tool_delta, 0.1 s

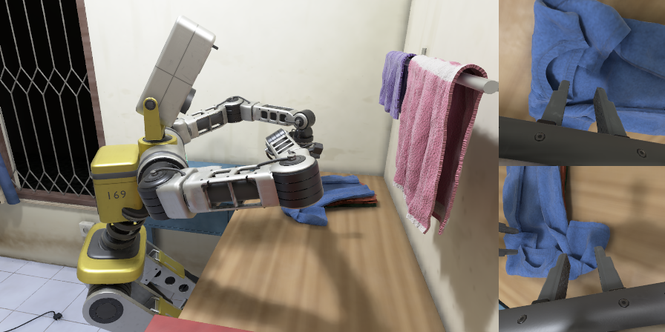R 175 428 944, 45 80 39, 33 26 -91, 33. L 190 467 1124, 2 100 1, 99 -3 13, 33. Base. Camera 563, 0 36 93, 100 -1 0

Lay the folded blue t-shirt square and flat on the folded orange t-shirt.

R494500497500499500500 L496494505503500495500 B500500500
